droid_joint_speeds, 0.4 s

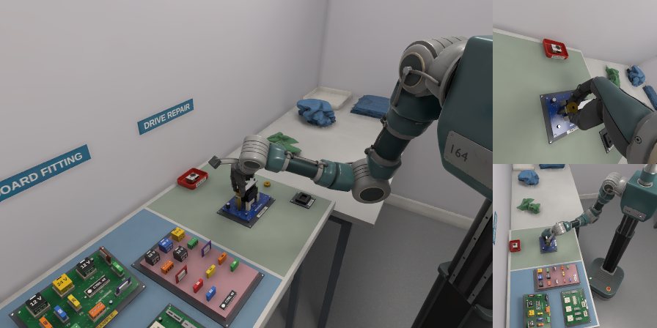R joints -4 15 20 108 -19 -96 67, 375 -448 100, 0 0 -100, 2 -100 0, 17, tips 10 31 123, 25 61 125, 7 64 125, -10 43 56, -22 42 51. Torso joints 889. Base. Camera 542 304 681, -21 -82 -53, -97 24 1

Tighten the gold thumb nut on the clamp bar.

[0.39, -0.15, 0.06, -0.35, -0.41, -0.50, 0.66, 1.00, 0.008, 0.001, 0.001, 0.000, 0.000, 0.000, -0.002, -0.002, 0.000, 0.000, 0.000, 0.000, 0.000, 0.000, 0.000, 0.000, 0.000, 0.000, 0.000]
